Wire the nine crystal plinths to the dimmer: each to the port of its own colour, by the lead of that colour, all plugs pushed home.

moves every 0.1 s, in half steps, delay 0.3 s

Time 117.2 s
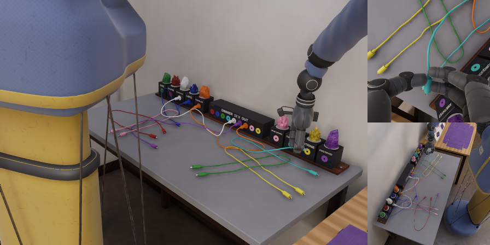C524 R600652550499600510516490598002t500486657i515508660m485513660e610497458

R487518552506434503500
R494528551506440503500
R498538547505448504500e512520577
R501542536504468503500
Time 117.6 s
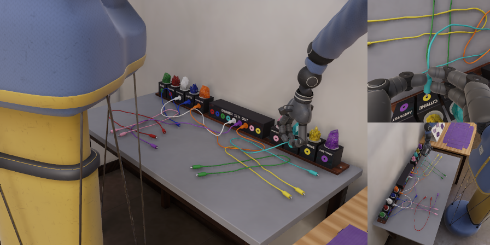C524 R597653563489599513458484589002t500486657i515508660m485513660e613500469

R505538527503486501500
R503530514
R501518506
R499508503t500521487i500481488m500481489
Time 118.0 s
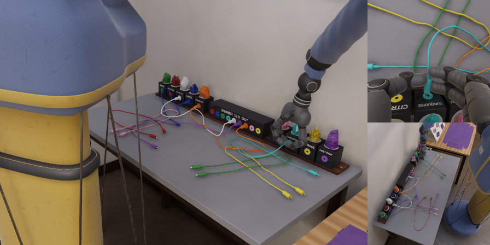C524 R597661572482598511434480572002t500486657i515508661m485513660e614503481

Rt500518489i500484490m500484491
Rt500516491i500485491m500485492
hold
hold
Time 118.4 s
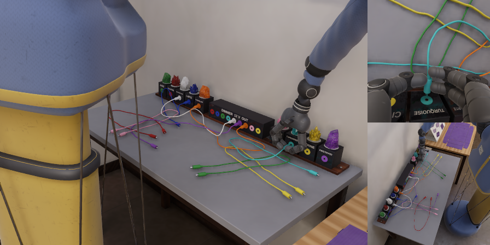C524 R598666574482598511432479570002t500486658i515508661m485513660e615506486

hold
hold
R498496496
hold
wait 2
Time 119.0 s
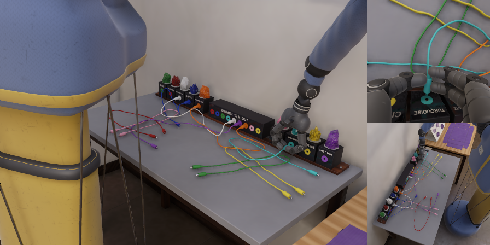C524 R598666574482598512432479571002t500486658i515508661m485513661e615506486

R499498503
R502498508497498499500
R506496511
R510496515498498501500
R513496516
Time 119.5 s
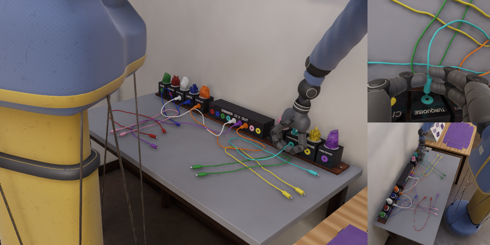C524 R598667575482598511432480571002t500486658i515508661m485513661e615506486

R515496515
R515496515t500518488i500483489m500483490
R514494513t500520486i500482488m500481489
Rt500522485i500480487m500480488
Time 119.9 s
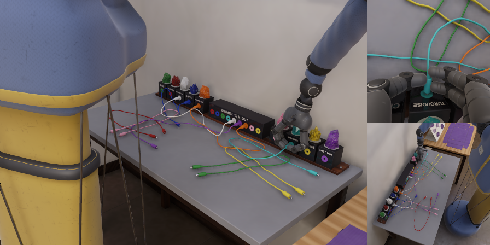C524 R601667577481598509431480570002t500486658i515508661m485513661e615507490

hold
R510496510
Rt500522484
hold
hold
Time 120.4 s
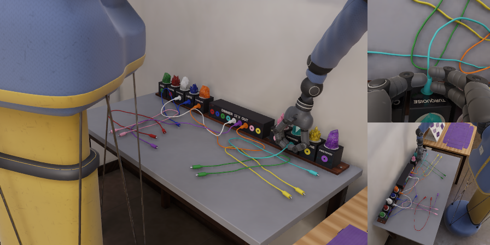C524 R601666578481598509431480570002t500486658i515508661m485513661e615507491

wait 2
R507496508
R502496504t500522485
Rt500516489i500487491m500486491
Rt500503496i500501496m500497496
Rt500494500i500510499m500505499
Rt500493501i500511500m500506499
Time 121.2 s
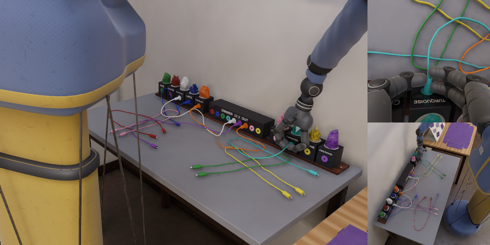C524 R601666578482598510431480570002t500486658i515508661m485513661e615507491

Rt500493502i500510501m500506500
Rt500497501i500504501m500506501
hold
R497492499t500501500
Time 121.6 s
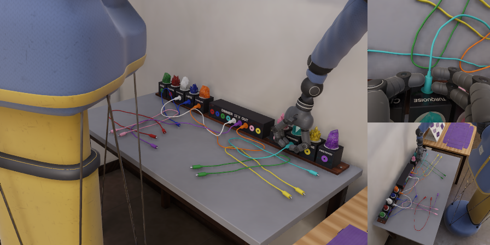C524 R602667578482598510431480570014t500480658i515517660m485517659e615507491

R493482492
R488470482
R485456465499502498500m500499500
R490448451497502495500m500498500
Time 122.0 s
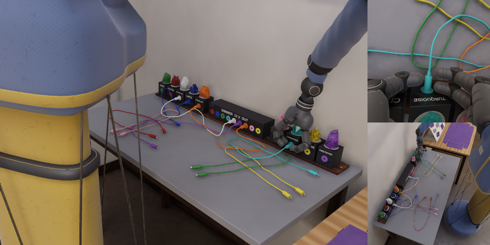C524 R602666578482598510431480570019t500479659i515520660m485521660e615507490

R510454431495504491500
R532468417491506487500
R549486414490506485500m500499500
R558504423489504483500
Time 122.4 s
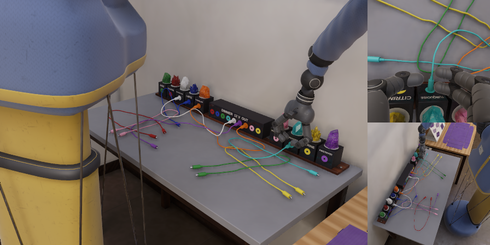C524 R600657570485598509432483571018t500479659i515520660m485521660e614503480

R561518435490504485500
R554526453493504490500
R542532473496502493500
R528536489
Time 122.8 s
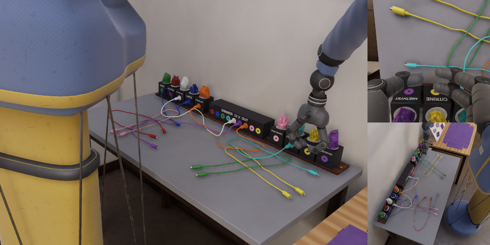C524 R612655552496600502433496574018t500479659i515520660m485519660e612499467

R518530499
R509522504
R501510502
hold
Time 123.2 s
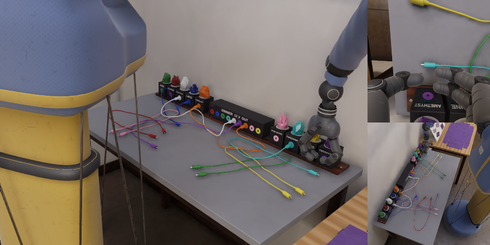C524 R622664547500600500434500575018t500479659i515520660m485519660e613501470

hold
hold
hold
hold
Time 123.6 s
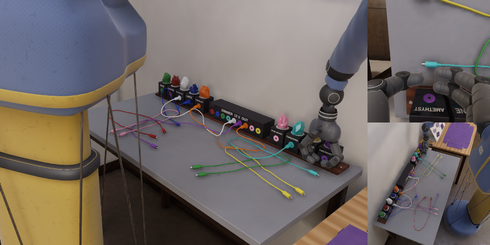C524 R622666547500600500434500575018t500479659i515520660m485519660e613502471

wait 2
R490502515505500504500
R483510527509500509500
R481524528512500509500
R485534519512498509500e503512523
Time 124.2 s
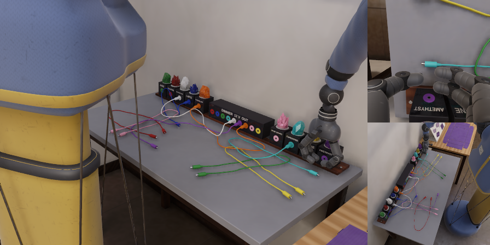C524 R622666549499600501434498575018t500479659i515520660m485519660e613502472

R491532509508498507500e505510529
R495522503e502510521
R490510490
R484500483
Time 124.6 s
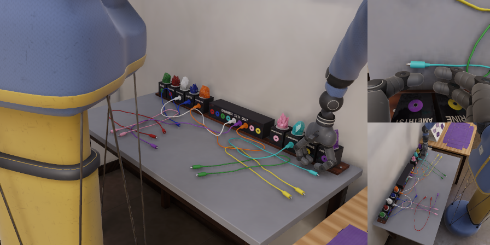C524 R619673554492599508434489574018t500479659i515520660m485519660e614504476

R481496481
R481496481
R482498483
R481498485
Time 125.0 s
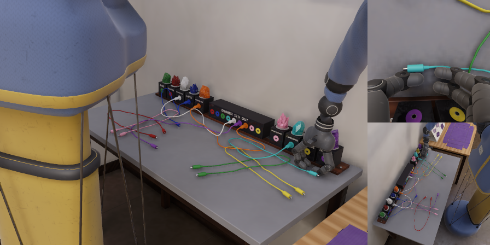C524 R616675551492599509434488574018t500479659i515520660m485519660e613505475

R480496488
R479496486
R480498488
R481494490
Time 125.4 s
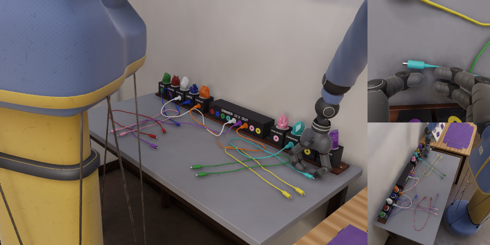C524 R613675548492599509434488574018t500479659i515520660m485519660e613504473

R491480491
R502464495500504500500
R503462496499522498500
R500468496497542499500
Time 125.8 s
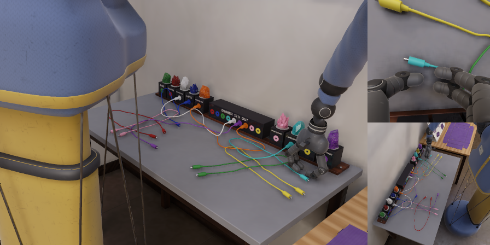C524 R610674546492599509434488574018t500479659i515520660m485519660e612503469

R498480496497558499500
R496490497496568497500
R499492498496570497500
R498492496496572500500
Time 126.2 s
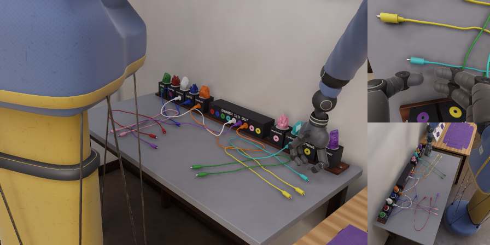C524 R610667545495599509459490590018t500479659i515520660m485519660e611500464

R496492497496574500500
R497492499496574500500
R498494496496572500500
R497492499496572502500
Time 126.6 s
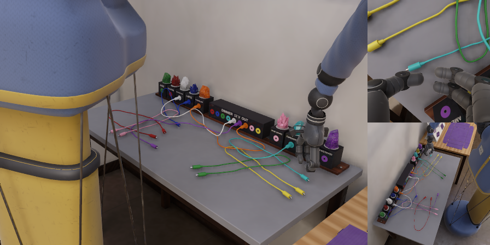C524 R610667545500600507506493600018t500479659i515520660m485519660e611501464

R497492499496572502500
R499492498496574502500e504502516
R500492496496572502500e503500514
R499492494499568503500e501500506
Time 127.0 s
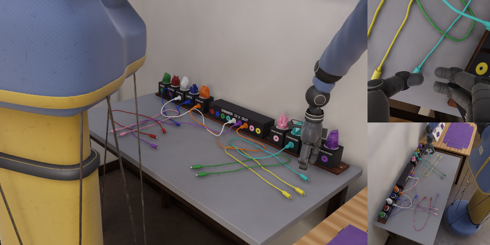C524 R610665544502600502564497577018t500479659i515520660m485519660e612501466

R500496479499550503500
R502500470499530503500
R501510472500514500500
R500516484500504500500
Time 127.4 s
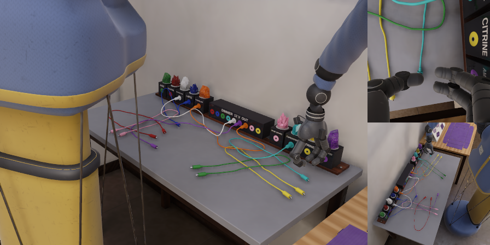C524 R611665542501600500592500538018t500479659i515520660m485519660e612501466

R501510493
hold
hold
R497496499
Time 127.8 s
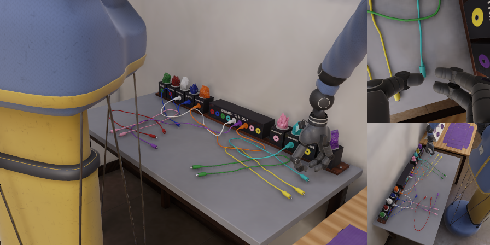C524 R612668538500600500595500532018t500479659i515520660m485519660e612501465

R496498500
R486506503499492498500
R476516506501482497500
R474526507502482499500
R480530504500486500500
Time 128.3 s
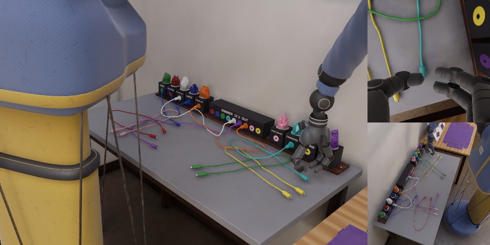C524 R611668538500600500594500533018t500479659i515520660m485519660e612501465

R488526502500492500500
R493518499t500504500i500495500m500496500
Rt500505500m500495500
R499498498i500495500m500495500
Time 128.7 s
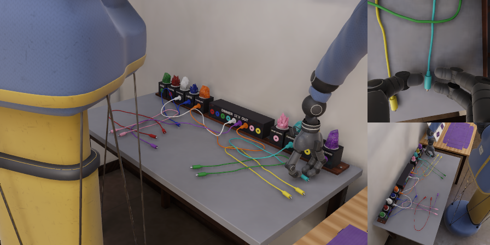C524 R607674540501600500590500544018t500479659i515520660m485519660e613504470

Rt500503500i500495500m500495500
Rt500498500i500495500m500501500
Ri500495500m500501500
Ri500495500
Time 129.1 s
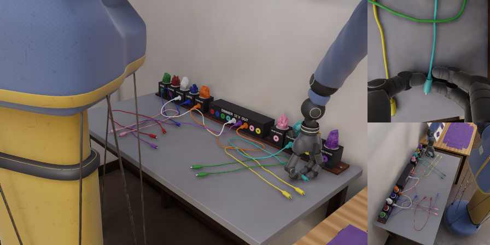C524 R607676540500600500590500544008t500484659i515514660m485515660e613505471

Ri500495500
Ri500495500
Rt500505498i500497498m500496498
Rt500514493i500491494m500489495
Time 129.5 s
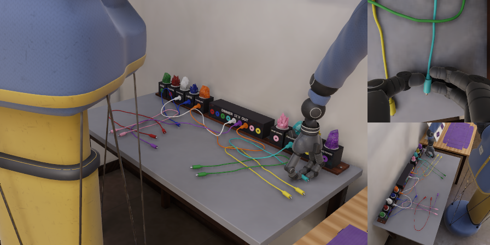C524 R607676540500600500590500544008t500482658i515510660m485515660e613505471

Rt500521487i500485489m500483490
Rt500518489i500486491m500485492
R497498499t500515491i500487492m500487493
Ri500487493
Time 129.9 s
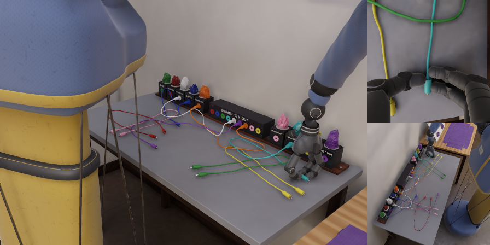C524 R607676540500600500590500544004t500484658i515508660m485514660e613505471

hold
Rt500517490i500485491m500485492
Rt500519488i500484490m500483491
Rt500521486i500482488m500481489
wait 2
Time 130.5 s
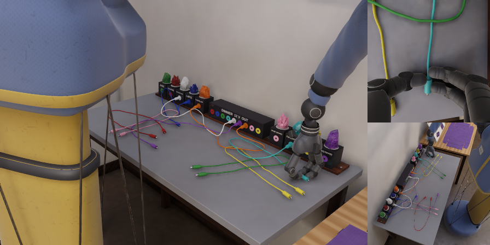C524 R607676540500600500590500544003t500485657i515508659m485514660e613505472

R497478499i500482489
R497456499
R495436503500494500500t500518489i500484491m500483491
R486422512499486503500t500517490i500485491m500484492
